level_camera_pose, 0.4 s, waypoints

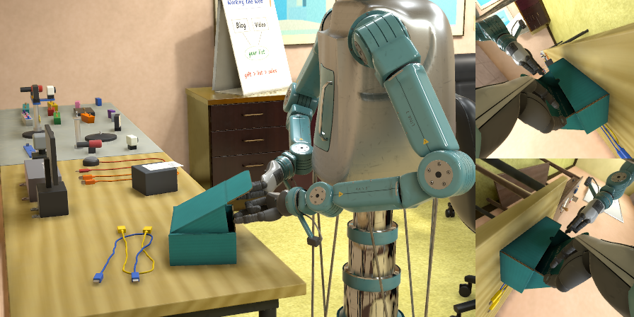R -16 527 1861, -96 27 -4, 4 -2 -100, 8, tips 15 30 124, 15 62 125, 7 44 68. L -5 527 1669, -96 28 -5, 5 2 -100, 11, tips 15 -28 124, 16 -65 125, 6 -44 72. Base. Camera 1416, 0 23 97, 100 2 0
R496632715404527496504498400008t500500500i500500500m500500500 L499632667404528495505502400011t500500500i500500500m500500500 B500500500

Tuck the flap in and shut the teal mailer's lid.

R497631714404526494506500400012t500498501i500504500m499500505 L499632665405530495505501400028t500513500i500486500m500500501
